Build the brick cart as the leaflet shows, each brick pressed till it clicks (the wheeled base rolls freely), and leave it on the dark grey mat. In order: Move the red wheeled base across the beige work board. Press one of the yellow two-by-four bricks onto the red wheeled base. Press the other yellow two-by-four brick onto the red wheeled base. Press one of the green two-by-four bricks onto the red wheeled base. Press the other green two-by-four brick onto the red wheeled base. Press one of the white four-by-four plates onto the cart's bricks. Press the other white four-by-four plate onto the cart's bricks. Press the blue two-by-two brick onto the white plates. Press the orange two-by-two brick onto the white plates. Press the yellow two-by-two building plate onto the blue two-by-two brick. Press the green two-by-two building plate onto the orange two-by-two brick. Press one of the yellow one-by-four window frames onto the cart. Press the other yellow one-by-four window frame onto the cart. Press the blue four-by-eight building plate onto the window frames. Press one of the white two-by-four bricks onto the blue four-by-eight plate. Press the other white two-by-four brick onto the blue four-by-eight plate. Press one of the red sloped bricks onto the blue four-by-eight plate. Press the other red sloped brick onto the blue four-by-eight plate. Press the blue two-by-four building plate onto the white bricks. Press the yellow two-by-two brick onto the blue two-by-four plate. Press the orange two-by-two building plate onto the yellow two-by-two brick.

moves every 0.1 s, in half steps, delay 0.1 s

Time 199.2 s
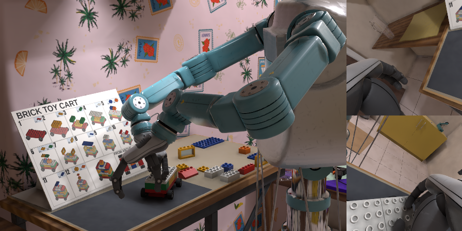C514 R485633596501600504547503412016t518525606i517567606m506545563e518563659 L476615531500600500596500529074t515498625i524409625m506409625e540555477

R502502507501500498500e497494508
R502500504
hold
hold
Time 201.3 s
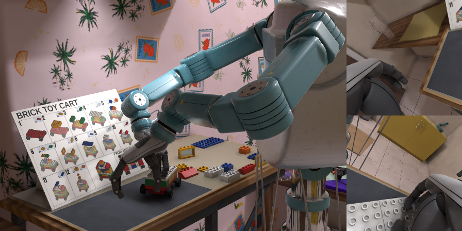C514 R485631597502600504547503412015t518525607i517566608m506545563e517561662 L476615530500600500596500529074t515498625i524409625m506409625e540555477

hold
hold
hold
R500504500
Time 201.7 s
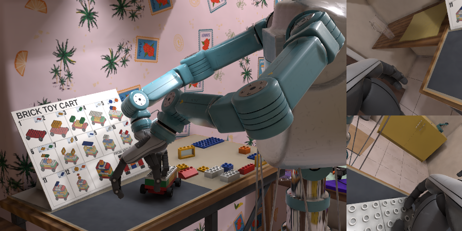C514 R485631597502600504547503412015t518525607i517566608m506545563e517561662 L476615530500600500596500529074t515498625i524409625m506409625e540555477

R500508500
R500508500
R500508500
hold
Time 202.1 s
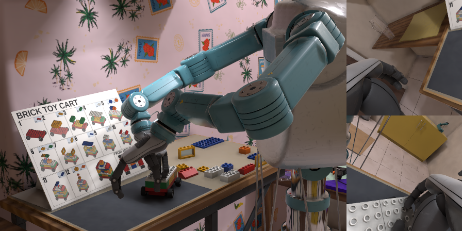C514 R485633597502600504547503412015t517525607i517566608m506545563e518562661 L476615530500600500596500529074t515498625i524409625m506409625e540555477

hold
hold
R501508498
R501516498502500501500
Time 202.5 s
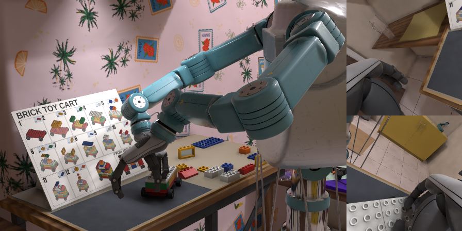C514 R485633597502600504547503412015t517525607i517566608m506545563e518562661 L476615531500600500596500529074t515498625i524409625m506409625e540555477

R502524501
R502532504
R503540505504500501500
R504544508
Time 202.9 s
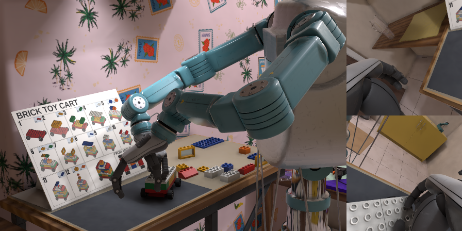C514 R484633596502600504547503412016t517525606i517567607m506545563e518562659 L476615531500600500596500529074t515498625i524409625m506409625e540555477

R505544509509500502500
hold
R504544511504500498500
R504542514500500497500
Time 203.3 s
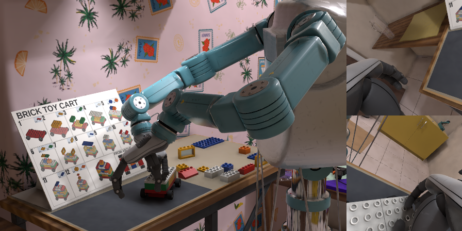C514 R484633596501600505547504412016t517525606i517567606m506545563e518562659 L476615531500600500596500529074t515498625i524409625m506409625e540555477

R504530514
R504516511
R504508508
R503502505501500498500
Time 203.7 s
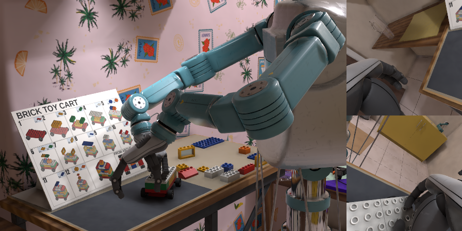C514 R485633597502600504547503412016t517525607i517567607m506545563e518563660 L476615531500600500596500529074t515498625i524409625m506409625e540555477

R502500504
hold
hold
hold
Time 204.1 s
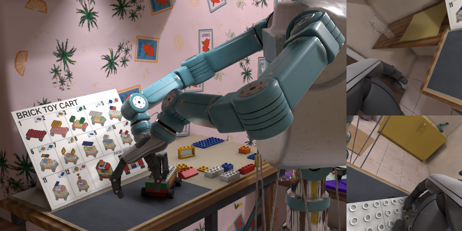C514 R485633597503600504547502412015t517525607i517566608m506545563e518563661 L476615531500600500596500529074t515498625i524409625m506409625e540555477

hold
hold
Lt500502500i499497500m500508498
Lt500507500i496492500m499531486
Lt500511499i494489499m499542468
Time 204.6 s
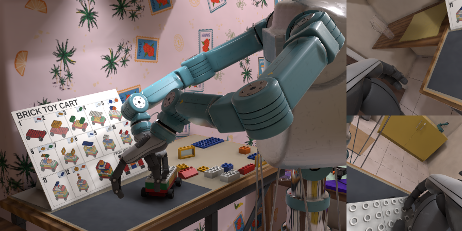C514 R485633597503600504547503412015t517525607i517566608m506545563e518563661 L476615530500600500596500529074t515498625i523408625m506410625e540555477

Lt500512498i493489498m500537456
hold
hold
Lt500502500m501502493
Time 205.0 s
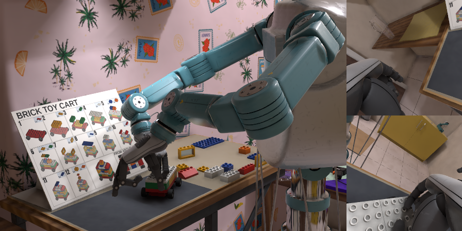C514 R485633597502600504547503412015t517525607i517566608m506545563e518563661 L476615531500600500596500529070t515510623i516396624m506455583e540555477

Lm500500495
Lm500500496
hold
hold
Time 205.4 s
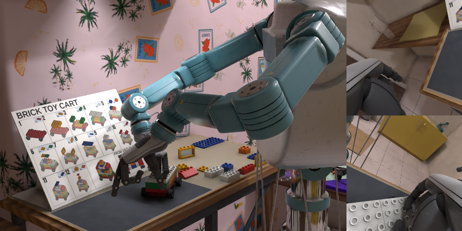C514 R485633597503600504547503412015t517525607i517566608m506545563e518563661 L476615531500600500596500529072t515513623i515395624m506456575e540555477

hold
hold
Rt501511496i502490496
Rt500501500i500499500
Rt500499500i500501500
Rt500498500i500502500
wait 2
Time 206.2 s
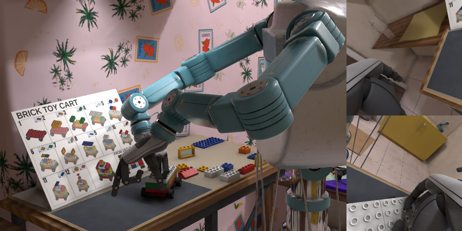C514 R485633597503600504547503412016t517524607i517567607m506545563e518563661 L476615531500600500596500529072t515512623i515395624m506456575e540555477

Rt500499500
Rt500499500i499502500
hold
Rt500499500i499502501
Rt500499500
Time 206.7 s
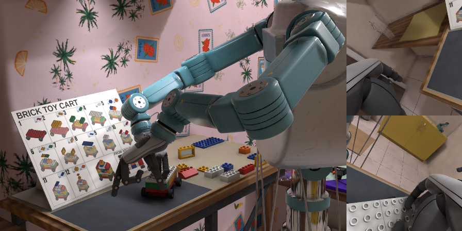C514 R485633597502600504547503412019t517523607i517568607m506545563e518563661 L476615531500600500596500529072t515512623i515395624m506456575e540555477

hold
hold
hold
R499490504500506500500
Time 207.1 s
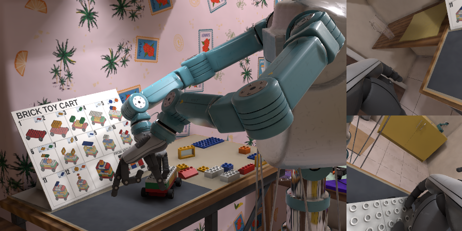C514 R485633597503600504547502412019t517522607i517569608m506545563e518563661 L476615531500600500596500529072t515512623i515395624m506456575e540555477

R499462514500516500500e497478549
R498446532499530502500t500501500m500499503e500470581
R496456550499544502500t500502500m500500506e512474601
R496472573499554502500m500500506e526480612
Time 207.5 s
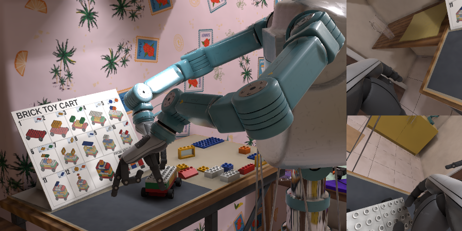C514 R485625602502600504532503405019t517522607i517570608m506544564e518559670 L476615530500600500596500529072t515512623i515395624m506456575e540555477

R493478599499558502500i500500499m500500506e544480621
R491476618498560503500m500500505e558474624
R493478625496562502500m500499505e567472616
R494478617497560500500
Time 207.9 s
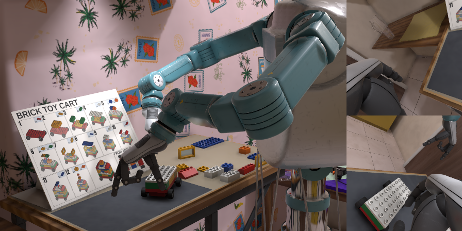C514 R483620623501600502490502401018t517524607i517569607m506544572e526554695 L476615531500600500596500529072t515512623i515395624m506456575e540555477

R494480607499554502500
R494482595499546502500
R497486579499538502500
R495490555500528500500
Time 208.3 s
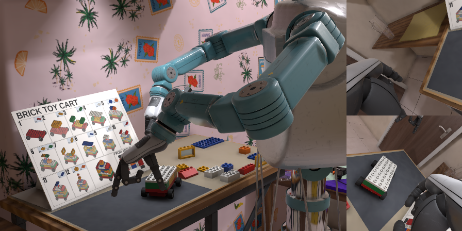C514 R482616645500600500454500411017t517524607i517570607m506543574e540549713 L476615531500600500596500529072t515512623i515395624m506456575e540555477

R497496526
hold
R500502500500500500500
hold
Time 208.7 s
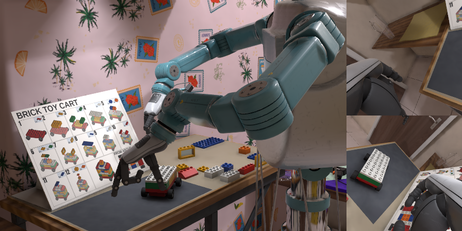C514 R482615650500600500446500416017t517524607i517570607m506543574e545547717 L476615530500600500596500529072t515512623i515395624m506456575e540555477

R500500500
hold
B500500494
B500500480
B500499464
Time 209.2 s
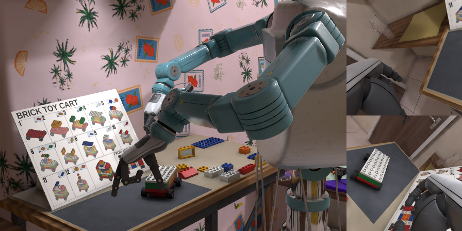C514 R482615651500600500445500416017t517524607i517570607m506543574e546547717 L475615531500600500596500529072t515512623i515395624m506456575e539555477

B500499450
B500499440
B500499435
R500500500 B500499436
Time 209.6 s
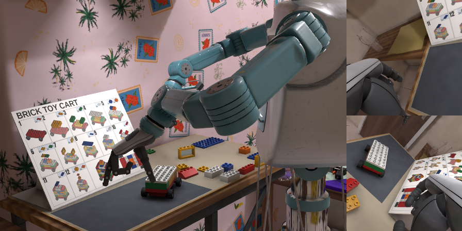C514 R491615667500600500434500425017t517524607i517570607m506543574e564547723 L467615549500600500599500515072t515512623i515395624m506456575e522555487

B500499443
B500500454
B500500469
B500500486
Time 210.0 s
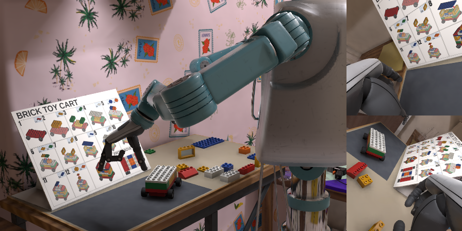C514 R506615685500600499422499438017t517524607i517570607m506543574e587547727 L461615573500600499600500497072t515512623i515395624m506456575e505555501

hold
hold
hold
hold
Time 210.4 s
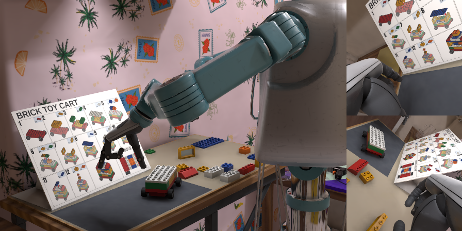C514 R508615686500600500420500440017t517524607i517570607m506543574e590547727 L461615576500600500600500495072t515512623i515395624m506456575e502555504

hold
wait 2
L522504520500510500500t500498501i500506502
L545510543500522500500t500493502i500513502
L566514562500532500500t500488501i500517497
